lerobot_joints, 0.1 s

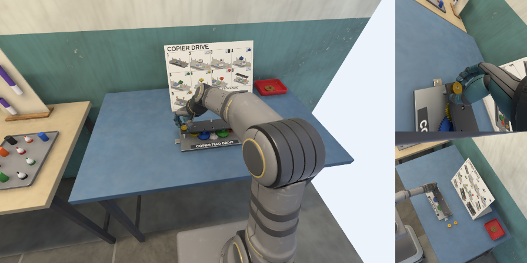R joints 0 13 8 103 28 36 -51, 516 120 75, -1 -2 -100, 77 63 -2, 32, tips 13 17 105, 20 61 105, 5 61 105. Torso joints 440. Base. Head -9 47. Camera 18 146 573, 68 -11 -73, -16 -99 0
{"j1.pos": 0.5, "j2.pos": 13.0, "j3.pos": 8.2, "j4.pos": 102.7, "j5.pos": 27.7, "j6.pos": 36.1, "j7.pos": -50.8, "grip.pos": 39, "thumb_x.pos": 12.8, "thumb_y.pos": 16.9, "thumb_z.pos": 104.7, "index_x.pos": 20.4, "index_y.pos": 61.4, "index_z.pos": 105.0, "middle_x.pos": 4.8, "middle_y.pos": 61.1, "middle_z.pos": 105.0, "t1.pos": 440.4, "forward.pos": 0.0, "left.pos": 0.0, "turn_left.pos": 0.0, "pan.pos": -9.2, "tilt.pos": 46.6}

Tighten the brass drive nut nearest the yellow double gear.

{"j1.pos": 11.4, "j2.pos": 25.9, "j3.pos": 17.0, "j4.pos": 86.1, "j5.pos": 32.2, "j6.pos": 60.9, "j7.pos": -85.9, "grip.pos": 40, "thumb_x.pos": 13.0, "thumb_y.pos": 17.5, "thumb_z.pos": 104.7, "index_x.pos": 20.3, "index_y.pos": 61.4, "index_z.pos": 105.0, "middle_x.pos": 4.8, "middle_y.pos": 60.5, "middle_z.pos": 104.9, "t1.pos": 440.8, "forward.pos": -0.1, "left.pos": 0.0, "turn_left.pos": 0.0, "pan.pos": -9.2, "tilt.pos": 46.6}
